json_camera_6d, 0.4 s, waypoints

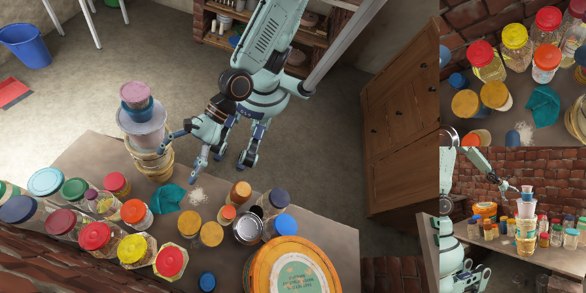R -99 48 557, -55 81 21, -43 -49 76, 125, tips 0 -71 147, 61 35 147, -61 35 147. Base. Camera 977, 13 -50 -86
{"arm": {"position": [-0.099, 0.048, 0.557], "rotation": [-0.717, -0.328, -0.615, -0.430, -0.486, 0.761], "gripper": 0.125, "thumb": [0.000, -0.071, 0.147], "index": [0.061, 0.035, 0.147], "middle": [-0.061, 0.035, 0.147]}, "base": [0.000, 0.000, 0.000]}

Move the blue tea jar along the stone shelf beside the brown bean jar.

{"arm": {"position": [-0.051, 0.164, 0.617], "rotation": [-0.508, -0.130, -0.851, -0.514, -0.748, 0.420], "gripper": 0.126, "thumb": [0.000, -0.071, 0.147], "index": [0.061, 0.035, 0.147], "middle": [-0.062, 0.036, 0.147]}, "base": [0.000, 0.000, 0.000]}
